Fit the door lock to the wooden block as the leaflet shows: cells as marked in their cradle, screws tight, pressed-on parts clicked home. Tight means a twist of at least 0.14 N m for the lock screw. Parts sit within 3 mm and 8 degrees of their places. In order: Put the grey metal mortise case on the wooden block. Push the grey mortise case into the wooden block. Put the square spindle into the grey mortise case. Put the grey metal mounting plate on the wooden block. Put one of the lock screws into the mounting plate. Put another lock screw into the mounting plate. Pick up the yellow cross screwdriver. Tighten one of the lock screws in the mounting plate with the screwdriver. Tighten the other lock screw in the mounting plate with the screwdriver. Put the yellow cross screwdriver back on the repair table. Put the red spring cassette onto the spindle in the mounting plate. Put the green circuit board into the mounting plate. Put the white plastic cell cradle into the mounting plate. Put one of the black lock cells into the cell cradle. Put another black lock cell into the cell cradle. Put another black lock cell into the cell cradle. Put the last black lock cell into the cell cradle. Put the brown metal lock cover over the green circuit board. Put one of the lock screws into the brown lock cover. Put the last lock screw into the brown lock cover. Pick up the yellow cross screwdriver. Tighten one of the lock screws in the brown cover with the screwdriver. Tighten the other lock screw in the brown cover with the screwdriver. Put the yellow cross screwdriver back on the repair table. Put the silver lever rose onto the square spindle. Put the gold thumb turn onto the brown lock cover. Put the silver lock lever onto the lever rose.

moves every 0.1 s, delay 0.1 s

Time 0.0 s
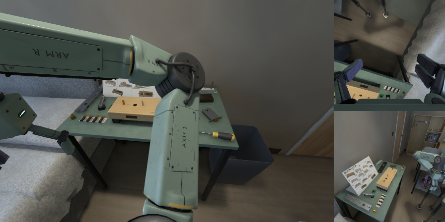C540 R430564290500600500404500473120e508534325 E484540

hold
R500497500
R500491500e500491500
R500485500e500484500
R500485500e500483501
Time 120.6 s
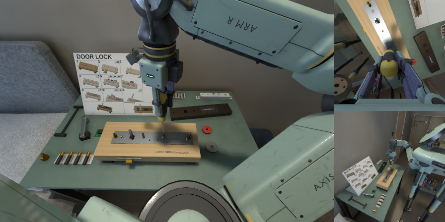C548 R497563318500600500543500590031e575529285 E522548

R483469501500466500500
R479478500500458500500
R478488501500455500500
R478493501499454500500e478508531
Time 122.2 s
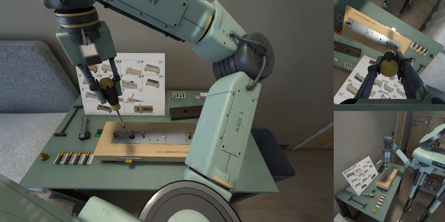C548 R460558319501600500422500438031e541537322 E522548

R491523500500480501500e503499498
R496518500500491501500e506501498
R499510500e503503500
hold
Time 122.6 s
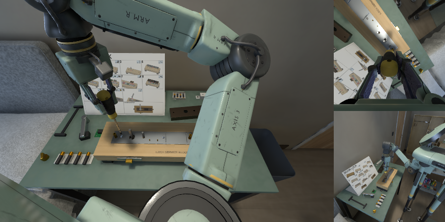C548 R458566319500600500435500424031e541538322 E522548

hold
hold
hold
R500500499
R500501499
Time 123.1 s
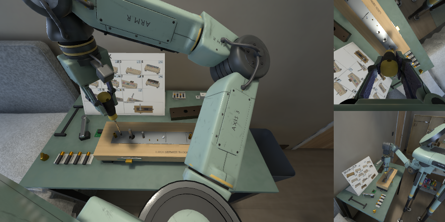C548 R458566319500600500435500424031e541538322 E522548

R499503499
R500505500
R500505500
R500500500
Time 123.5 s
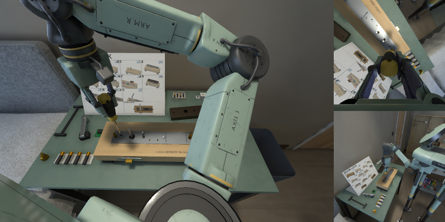C548 R457567319500600500435500424031e542538322 E522548

hold
hold
hold
hold
hold
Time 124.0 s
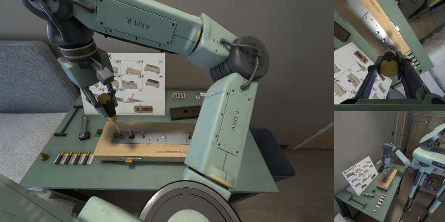C548 R457567319500600500435500424031e541538322 E522548

R500501500500524500500
R500502500500547500500
R501502499500556500500e508481485
R501501499500556500500e502495495
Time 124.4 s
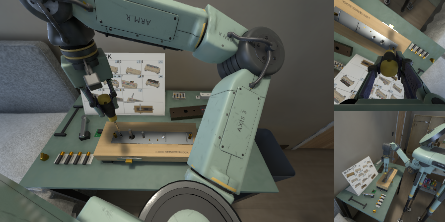C548 R457568319500600501402500480031e544532317 E522548

R500501500499556500500e499501501
R500501500499558500500e499502502
R500500500500558500500e499501501
R500500499500557500500e500500500
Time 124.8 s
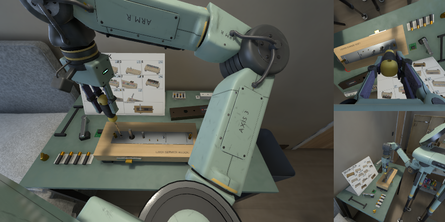C548 R457568319500600500415500552031e544532318 E522548

R500500500500557500500e500497498
R500500500500557500500e500497498
R500500500500557500500e500500499
R500500500500558500500e500500500
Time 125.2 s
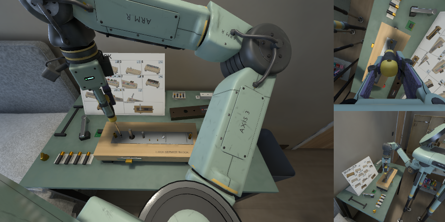C548 R457568319500600500483500599031e544531317 E522548

R500500500501558500500e499500500
R500500501501558500500e499499500
R500500501501557500500e499499500
R500500501501556499500e499498500
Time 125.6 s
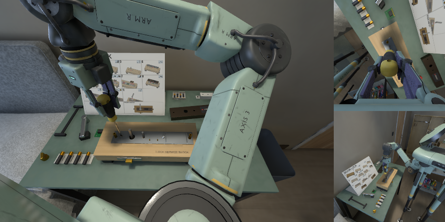C548 R457568319500600499565501576031e544532317 E522548

R500500501501556499500e499499500
R500500501501556499500e499500500
R500500501501558499500e499501501
R501500500501557499500e499500501
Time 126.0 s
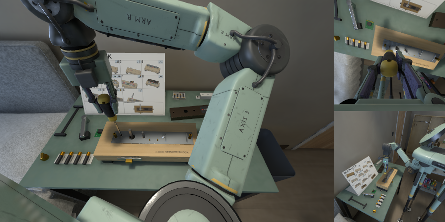C548 R457568319499600499600501503031e544532318 E522548

R501500500501558499500e499499500
R501500500501553499500e499495497
R500500501500532498500
R500500500500512498500
